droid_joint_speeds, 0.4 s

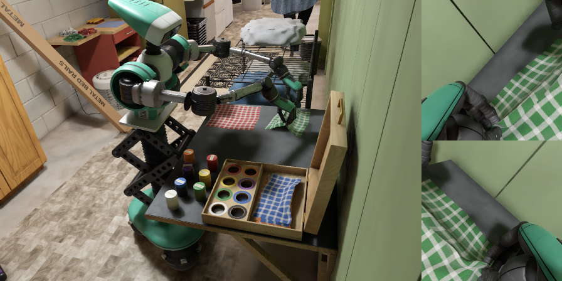R joints 92 4 -94 65 -127 61 -115, 632 92 60, 0 4 -100, 99 13 1, 0, tips 16 41 123, 21 56 125, 4 56 125, -12 51 122, -27 53 109. L joints 84 55 -83 79 81 -45 6, 650 285 60, 2 -4 -100, -94 33 -4, 0, tips 16 -42 122, 20 -57 124, 4 -58 125, -13 -54 122, -28 -56 109. Torso joints 218. Base. Camera 725 -1252 837, -28 79 -55, 96 28 -8

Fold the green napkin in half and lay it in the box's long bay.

[0.04, 0.03, 0.01, 0.06, 0.01, 0.02, -0.01, 1.00, 0.000, 0.000, 0.000, 0.000, 0.000, 0.000, 0.000, 0.000, 0.000, 0.000, 0.000, 0.000, 0.000, 0.000, 0.000, 0.03, 0.03, 0.01, 0.07, -0.06, -0.04, 0.11, 1.00, 0.000, 0.000, 0.000, 0.000, 0.000, 0.000, 0.000, 0.000, 0.000, 0.000, 0.000, 0.000, 0.000, 0.000, 0.000, 0.000, 0.000, 0.000, 0.000]
